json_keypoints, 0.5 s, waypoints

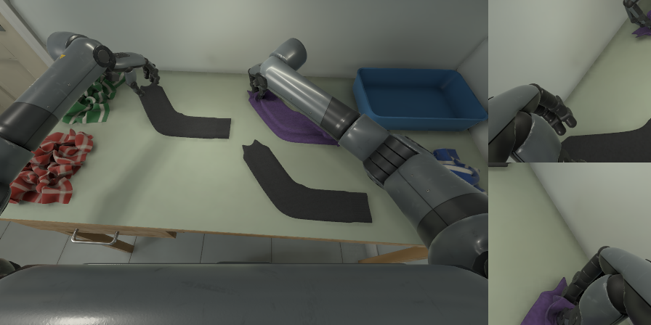R 706 -47 823, 1 -1 -100, 87 50 0, 0, tips 16 32 123, 24 48 124, 6 49 125, -13 48 121. L 678 307 881, 8 -6 -100, -86 50 -10, 43, tips 17 -17 123, 26 -76 125, 6 -77 124, -15 -77 121. Base. Head 0 60. Camera 117 0 1369, 50 0 -87, 0 -100 0
{"right": {"points": [705.0, -45.5, 943.1, 697.4, -51.7, 823.1, 714.7, -41.7, 823.2], "thumb": [16.2, 32.3, 123.1], "index": [23.5, 47.6, 123.8], "middle": [5.6, 48.9, 124.9], "ring": [-12.7, 48.1, 121.2]}, "left": {"points": [668.5, 314.2, 999.9, 650.7, 323.1, 877.4, 705.3, 291.3, 883.6], "thumb": [16.9, -16.6, 123.4], "index": [26.2, -76.4, 124.7], "middle": [5.6, -76.8, 124.3], "ring": [-15.3, -77.2, 120.9]}, "base": [0.0, 0.0, 0.000], "head": [0.000, 1.051]}

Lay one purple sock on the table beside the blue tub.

{"right": {"points": [661.3, -110.1, 1011.4, 660.1, -110.8, 891.0, 674.5, -97.1, 892.4], "thumb": [20.1, 60.4, 111.9], "index": [22.5, 31.9, 116.5], "middle": [5.6, 39.9, 119.8], "ring": [-12.2, 48.0, 121.2]}, "left": {"points": [668.4, 313.9, 1000.2, 650.6, 322.9, 877.7, 705.3, 291.0, 883.9], "thumb": [17.0, -16.3, 123.4], "index": [26.3, -76.3, 124.7], "middle": [5.6, -77.5, 124.4], "ring": [-15.7, -76.6, 120.8]}, "base": [-0.1, 0.0, 0.000], "head": [0.000, 1.050]}
